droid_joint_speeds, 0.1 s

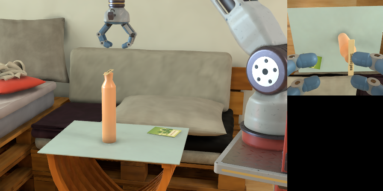R joints 22 38 69 0 73 -37, 934 -243 946, 0 0 -100, 97 26 0, 44, tips 18 -30 131, 18 30 131, -18 30 131, -18 -30 131. Torso joints 279. Base. Camera 162 1144 1159, 42 -88 -24, -90 -43 1

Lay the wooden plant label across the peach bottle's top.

done
